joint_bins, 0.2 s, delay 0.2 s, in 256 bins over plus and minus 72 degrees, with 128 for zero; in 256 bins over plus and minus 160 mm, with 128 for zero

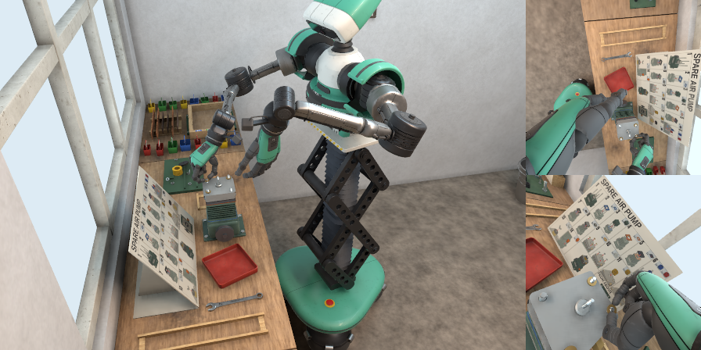R joints 70 22 -80 89 41 -69 56, 545 24 196, 1 0 -100, 97 25 1, 4, tips 17 32 107, 18 59 108, 7 44 65, -10 42 58, -22 41 53. L joints 95 71 -72 90 -69 91 -49, 501 302 450, 32 -85 -41, 8 -41 91, 10, tips 69 -88 87, 29 -109 120, 5 -116 127, -18 -110 121, -41 -93 104. Torso joints 381. Base. Camera 838 1257 1057, -31 -77 -56, -91 40 -4

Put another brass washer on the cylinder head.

128 128 128 127 128 129 128 0 128 128 128 128 128 128 128 128 128 128 128 128 128 128 128 128 128 128 128 128 128 128 26 128 128 128 128 128 128 128 128 128 128 128 128 128 128 128 128 128 128 128
